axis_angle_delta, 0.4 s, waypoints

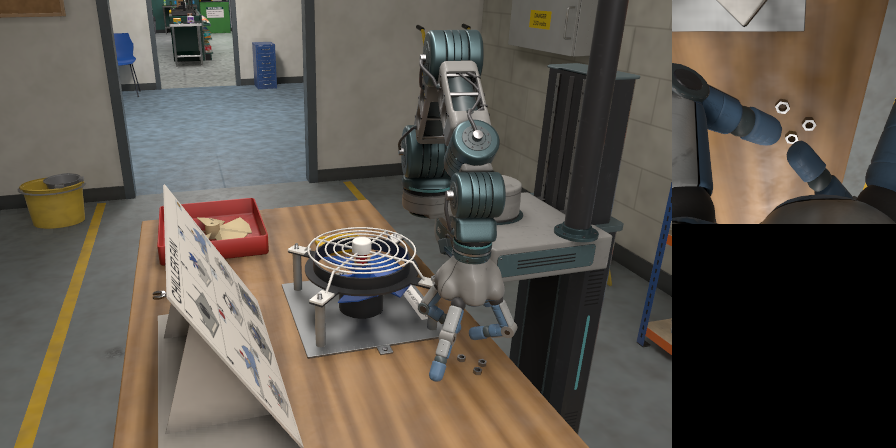R 311 400 36, 0 0 -100, -70 71 0, 14, tips 0 -16 127, 124 0 138, 0 17 128, -124 0 138. Base. Camera 723 1159 597, -23 -90 -38, -97 25 -1

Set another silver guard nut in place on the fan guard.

position: 0.1 0.0 -4.9; rotation: 0.05 -0.01 1.00 4.1; gripper: 1.3; thumb: 0.0 0.0 0.0; index: 0.1 0.0 -0.1; middle: 0.0 0.0 0.0; ring: 0.0 0.0 0.0
base: 0.0 0.0 0.0
